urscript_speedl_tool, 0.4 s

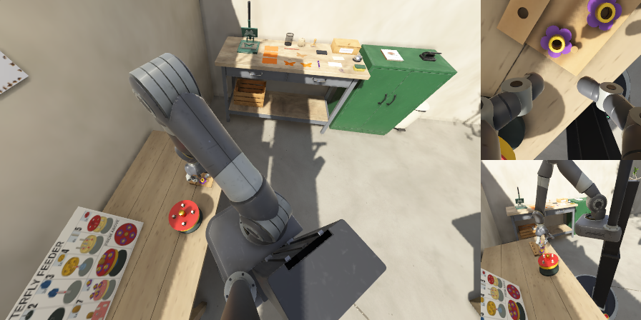R -223 836 410, 1 100 0, 92 -1 39, 34, tips 0 -30 176, 30 125 157, 0 27 178, -30 122 160. Base. Camera 943, 0 85 53, 100 0 0

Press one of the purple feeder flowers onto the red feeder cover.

speedl(in_tool([0.133, 0.119, 0.061, -0.01, -0.01, -0.23]), a=5)
rq_move(198)
set_thumb([0.000, 0.000, 0.000])
set_index([0.000, 0.000, 0.000])
set_middle([0.000, 0.000, 0.000])
set_ring([0.000, 0.000, 0.000])
set_base([0.000, 0.000, 0.000])
